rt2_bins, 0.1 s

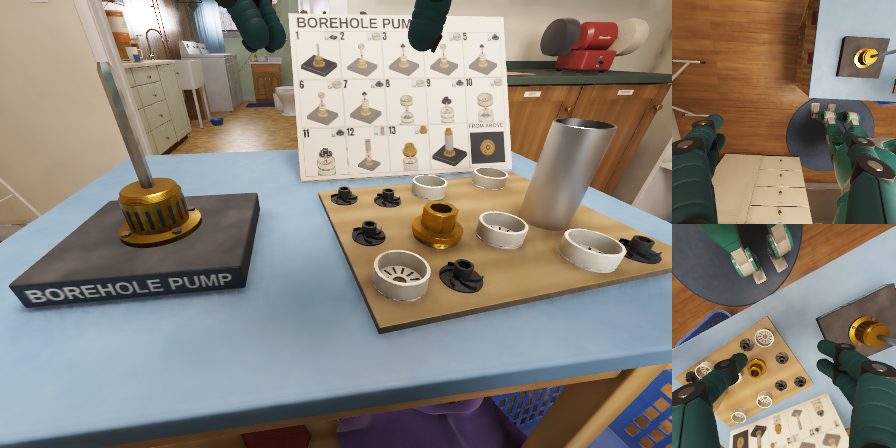R 383 -37 223, -1 1 -100, 40 91 1, 77, tips 0 -50 146, 12 44 147, -12 44 147. L 342 509 492, 0 -1 -100, 0 -100 1, 126, tips 0 75 145, 12 -74 147, -12 -74 147. Base. Head -8 31. Camera 189 -12 208, 85 -11 -52, -13 -99 0

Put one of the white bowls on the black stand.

0 129 118 110 129 129 115 117 128 124 128 128 125 128 128 125 128 128 128 128 128 128 128 0 128 128 128 128 128 128 128 128 128 128 128 128 128 128
